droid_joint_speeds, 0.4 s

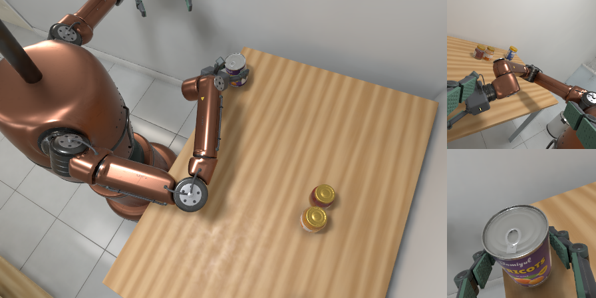R joints 69 50 -45 109 -133 54 33, 709 21 74, 66 54 -53, 63 -78 0, 83. L joints 58 68 -1 121 135 -62 172, 532 92 355, -1 -97 -24, -96 -5 27, 138. Torso joints 199. Camera 560 -690 917, 0 42 -91, 94 -30 -14

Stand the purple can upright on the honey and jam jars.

[0.12, -0.02, 0.08, 0.11, -0.10, 0.33, 0.23, 0.46, 0.00, 0.00, 0.01, 0.01, 0.00, 0.00, 0.00, 0.00, 0.000]
